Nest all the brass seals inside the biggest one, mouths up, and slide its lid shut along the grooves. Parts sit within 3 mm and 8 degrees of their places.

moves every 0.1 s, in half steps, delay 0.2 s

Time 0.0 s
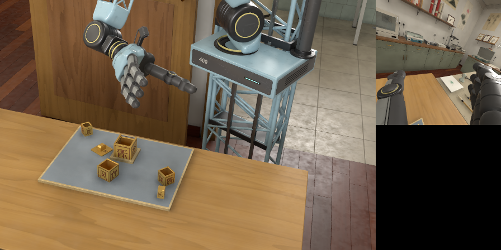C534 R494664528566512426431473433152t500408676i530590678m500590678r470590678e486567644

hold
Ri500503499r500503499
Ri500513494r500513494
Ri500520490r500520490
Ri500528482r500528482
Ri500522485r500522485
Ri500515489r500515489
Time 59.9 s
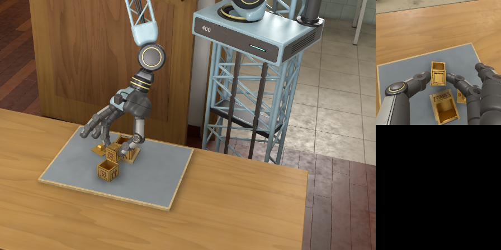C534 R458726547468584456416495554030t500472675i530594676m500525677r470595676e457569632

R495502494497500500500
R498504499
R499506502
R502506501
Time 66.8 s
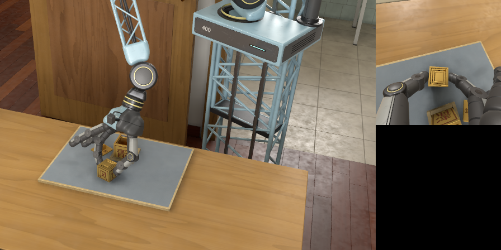C534 R456739544469584456415496553039t500468676i530622660m500530678r470621660e449583630

R502484501t500529489i500492506m500457480r500492506
R504466505500498500500i500492506r500492506
R505446514500494500500i500492505r500492505
R510434533500488500500i500492505r500492505
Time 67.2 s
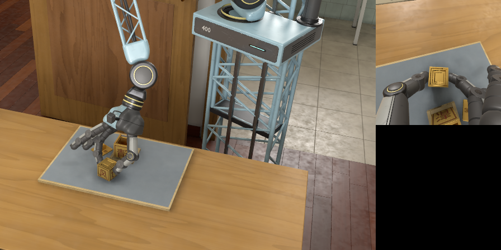C534 R456735545469584456415496552038t500469675i530611668m500530677r470611667e450579631

R516434552500484500500i500492505r500492505
R521446571500480500500i500492505r500492505
R525462579498478499500i500493504r500493504
R526476585498480499500
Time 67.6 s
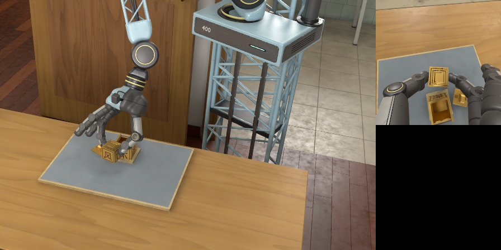C534 R459723555474584453410496543038t500469675i530603673m500530677r470603673e456566643

R528488586500480500500e489494594
R526496582500480500500e489502587
R523500573500482497500i500498500r500498501e494506578
R519502557500488497500
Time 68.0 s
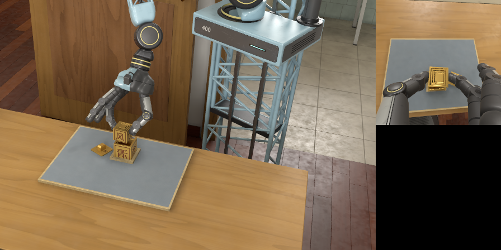C534 R465721573481584449404496528038t500469675i530599675m500530677r470599675e454563662

R514502538
R507500520500498500500i500498501
hold
hold
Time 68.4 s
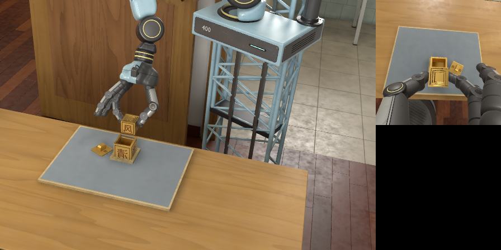C534 R468722582485584448403496523038t500469675i530596675m500530677r470597676e453564672

hold
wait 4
R498496493
R493498482
R488500466
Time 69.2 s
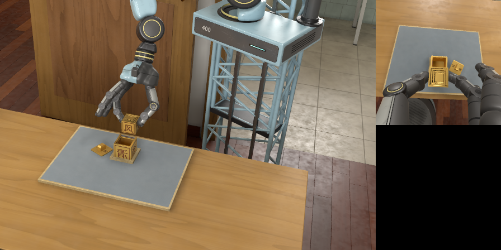C534 R468722581485584448403497523038t500469675i530595676m500530677r470597676e453564671

R485502454
R487502460502502501500
R493504477
R497502490
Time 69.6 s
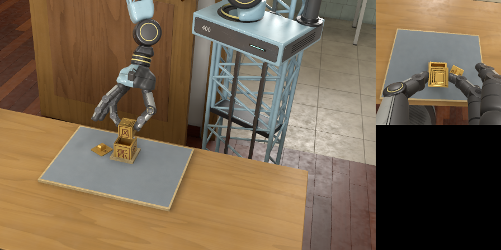C534 R465723573485584448403497523038t500469675i530595676m500530677r470597676e453565663

R498502499
R499502502
R502504501
R502506501
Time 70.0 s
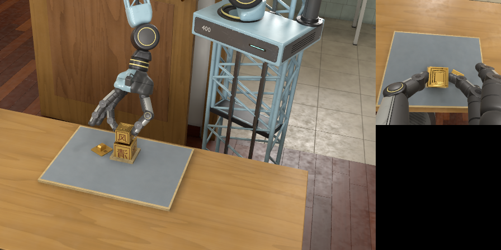C534 R464724571484585449403496524038t500469675i530595676m500530677r470597676e452566661

R502508501
R499508502
R499508502
R500506500
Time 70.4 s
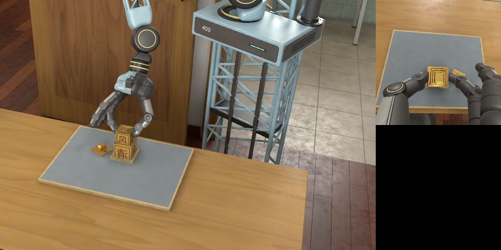C534 R465726571484585449403496524038t500469675i530595676m500530677r470597676e450569661

R500506500
R500508503
R500512503
R500508500
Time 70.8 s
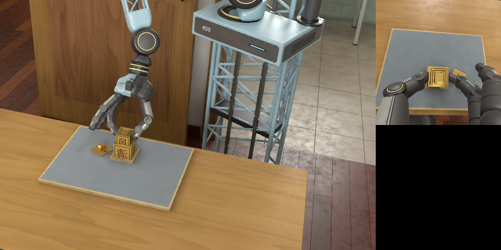C534 R465728571484584449403496523038t500469675i530595676m500530677r470597676e449571661

R500504500500500500500
hold
hold
R500504500t500515496m500477493
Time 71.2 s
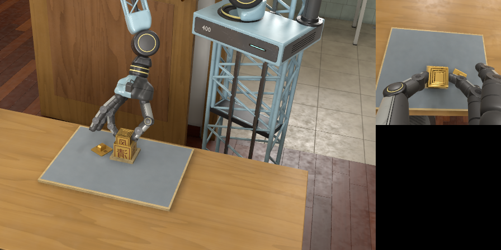C534 R465729572484584449403496523038t500469675i530595676m500530677r470597676e448572661

Rt500501500m500499500
R500502500t500499500m500501500
hold
Rt500499500
R500500500m500500499
R500490500498500496500t500496500i500502499m500504500r500502499
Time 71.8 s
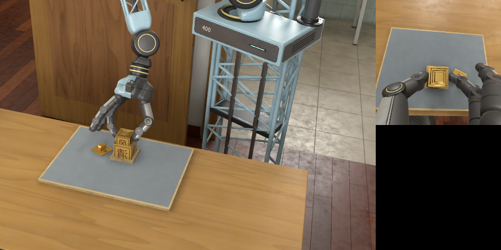C534 R465729572484584449403496523043t500466676i530595676m500532678r470597676e448572661

R500478500498502493500t500494500i500515492m500506500r500514492
R497470500t500494500i500517491r500517490
R494468501500500497500t500496500i500517490r500516490
R486472502i500516489r500513491
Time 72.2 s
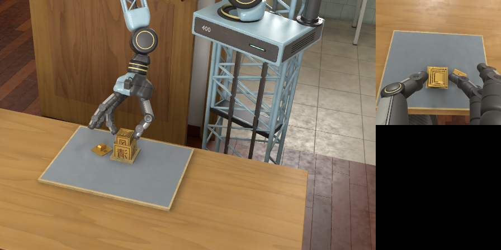C534 R464724571486584448403499524053t500461676i530609669m500537678r470610668e450568663

R476480505i500513490r500510492
R468490506i500510492r500508493
R465498506
R468504506i500503497r500505496
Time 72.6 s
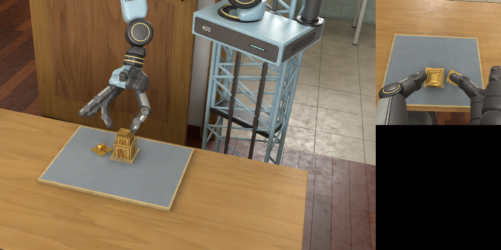C534 R460721572487584448403500524054t500460676i530622660m500538678r470620661e453563667

R478508506
R488510503r500505496
R497510500i500503497r500502498
R500514500
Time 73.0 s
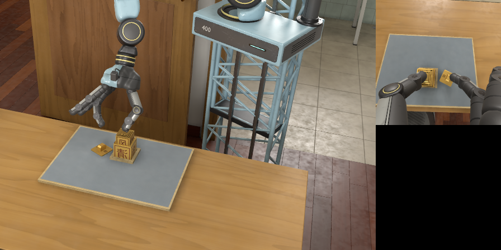C534 R455722573487584448403500524054t500460676i530622659m500538678r470624658e452565669

R501518498
R500522500r500502498
R500526500t500502500r500503497
R500528500
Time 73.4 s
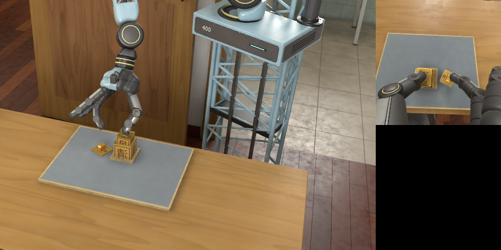C534 R455726573488584448403501524055t500459675i530622659m500538678r470622659e450568669

R501528498
R501528498t500502501
R501528498
R501526498
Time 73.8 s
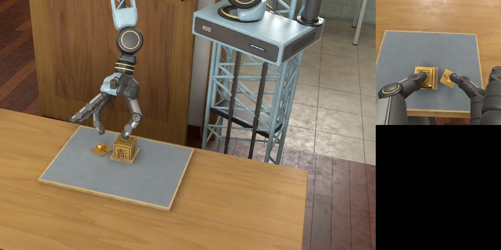C534 R455730573488584447403501524054t500461675i530622659m500538678r470622659e447573668

R501524498t500500501
R500518500
Rt500498501
hold
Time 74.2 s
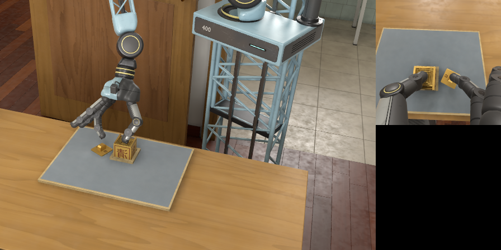C534 R455733573489584447403502524052t500463675i530622659m500538678r470622659e445576668

Rt500497501
Rt500496501
hold
Rt500495502
R500510497
R500508497t500495502
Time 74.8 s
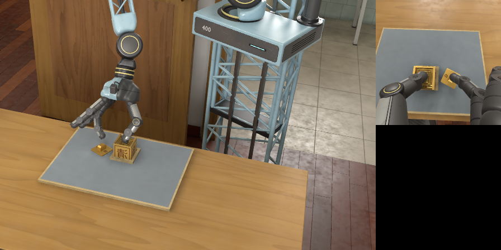C534 R455733573489584447403502524052t500462675i530622659m500538678r470622659e445577669

R500504497
R500498497
R501490498t500496501
R501484498
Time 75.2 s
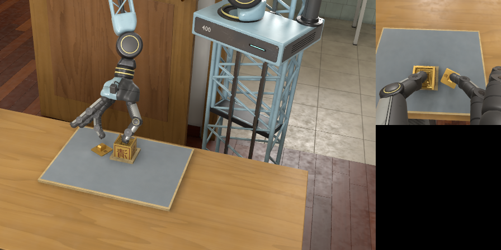C534 R455732573489584447403502524054t500460676i530622659m500538678r470622659e445576668

R498480499506504499500t500501499
R496482499511508496500t500502499
R493486500516510492500t500503499e544444438
R490492500519512492500e552444421
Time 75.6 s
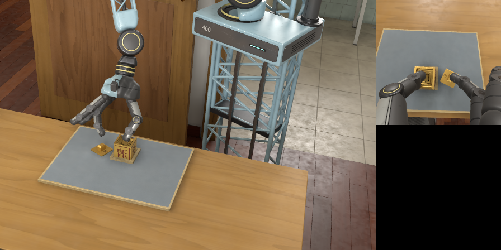C534 R455729573487586450403501526056t500458677i530622659m500538678r470622659e450568663

R487494500520512490500
R488496499517510490500
R490496500515510494500
R490498503515510494500
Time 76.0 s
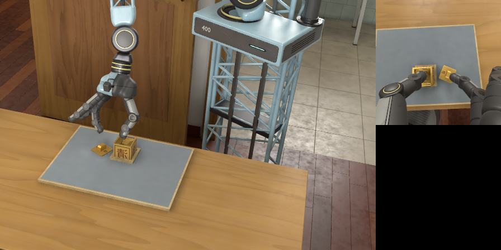C534 R453728573490592462406504534054t500460676i530622659m500538678r470622659e461558647

R492500501513508492500
R491500498513508492500
R490500500515508494500
R491498498514508495500
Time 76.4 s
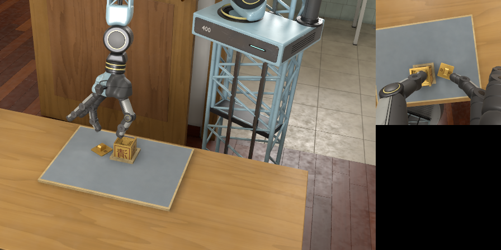C534 R451727574493596471409506541054t500460676i530622659m500538678r470622659e472553630

R493500500514508495500e551496426
R490502503515510494500
R488502503517512490500e547510425
R487502498520512490500e544518428
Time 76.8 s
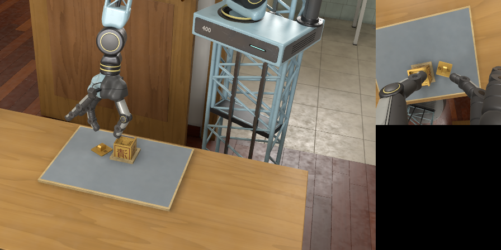C534 R449727574496598481412506547054t500460676i530622659m500538678r470622659e483552615

R484504501524514488500e540526427
R482506501527516488500
R482508501528518486500
R482510501529518485500
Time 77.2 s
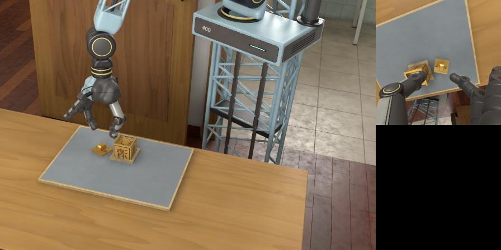C534 R446728574504600496418506557054t500460676i530622659m500538678r470622659e491557600

R483512502526518485500
R487514500521514489500
R493514500515508494500
R497510500
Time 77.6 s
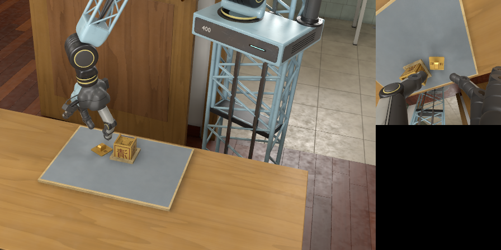C534 R443730575515598514427502568054t500460676i530622659m500538678r470622659e493568587

R500506500501500498500
hold
R500500500500500500500
hold
